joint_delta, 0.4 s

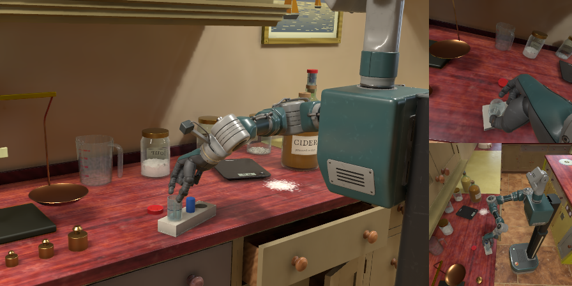R joints 78 5 -90 110 35 -96 130, 467 190 1022, 15 39 -91, 94 -35 0, 27, tips 15 17 124, 15 75 125, 6 44 74, -10 40 66, -21 39 59. Torso joints 751. Base. Camera -440 976 1452, 68 -69 -24, -71 -71 3

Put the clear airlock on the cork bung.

R486501487494482510504503t500499500i500503500m500500501r500500500l500500500
